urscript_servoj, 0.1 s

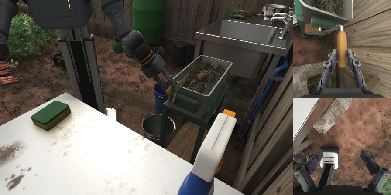R joints 45 4 64 3 -109 -2, 619 -251 872, 0 0 -100, 0 -100 0, 106. L joints 16 23 103 -15 -105 -48, 512 454 907, 17 61 -77, 57 58 58, 29. Torso joints 691. Camera 1052 259 1280, -79 14 -60, 16 99 1
servoj([0.7917, 0.0731, 1.1088, 0.0547, -1.9001, -0.0342]) # right
rq_move(0) # right
servoj([0.2731, 0.3994, 1.8047, -0.2683, -1.8375, -0.8437]) # left
rq_move(185) # left
set_torso([0.691])

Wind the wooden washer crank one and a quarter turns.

servoj([0.7934, 0.0721, 1.1058, 0.0531, -1.8994, -0.0341]) # right
servoj([0.3670, 0.4184, 1.5614, -0.2544, -1.6695, -0.8395]) # left
rq_move(194) # left
